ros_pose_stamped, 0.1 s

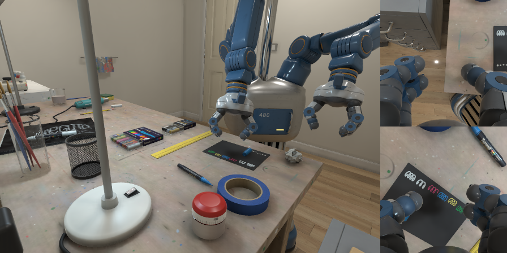R 534 -272 87, 38 -14 -92, -12 -99 10, 53, tips 0 -38 110, 15 37 112, -15 38 113. L 600 -33 137, 39 -31 -87, -62 -78 0, 44, tips 0 34 116, 15 -32 117, -15 -33 117. Camera 1102 -403 304, -94 2 -33, 2 100 2
right_pose: {position: {x: 0.5338, y: -0.2716, z: 0.0868}, orientation: {x: 0.978, y: -0.049, z: 0.195, w: 0.060}}
right_gripper: {position: 0.0526}
right_thumb: {thumb_x: 0.0000, thumb_y: -0.0379, thumb_z: 0.1102}
right_index: {index_x: 0.0153, index_y: 0.0366, index_z: 0.1115}
right_middle: {middle_x: -0.0149, middle_y: 0.0381, middle_z: 0.1126}
left_pose: {position: {x: 0.5997, y: -0.0326, z: 0.1374}, orientation: {x: 0.912, y: -0.317, z: 0.244, w: 0.086}}
left_gripper: {position: 0.0440}
left_thumb: {thumb_x: 0.0000, thumb_y: 0.0341, thumb_z: 0.1158}
left_index: {index_x: 0.0153, index_y: -0.0323, index_z: 0.1174}
left_middle: {middle_x: -0.0150, middle_y: -0.0326, middle_z: 0.1171}

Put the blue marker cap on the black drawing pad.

right_pose: {position: {x: 0.5235, y: -0.2546, z: 0.0833}, orientation: {x: 0.971, y: -0.103, z: 0.205, w: 0.063}}
right_gripper: {position: 0.0457}
right_thumb: {thumb_x: 0.0000, thumb_y: -0.0346, thumb_z: 0.1077}
right_index: {index_x: 0.0153, index_y: 0.0331, index_z: 0.1090}
right_middle: {middle_x: -0.0149, middle_y: 0.0347, middle_z: 0.1102}
left_pose: {position: {x: 0.5998, y: -0.0325, z: 0.1374}, orientation: {x: 0.912, y: -0.317, z: 0.244, w: 0.086}}
left_thumb: {thumb_x: 0.0000, thumb_y: 0.0342, thumb_z: 0.1158}
left_index: {index_x: 0.0153, index_y: -0.0324, index_z: 0.1173}
left_middle: {middle_x: -0.0149, middle_y: -0.0327, middle_z: 0.1170}
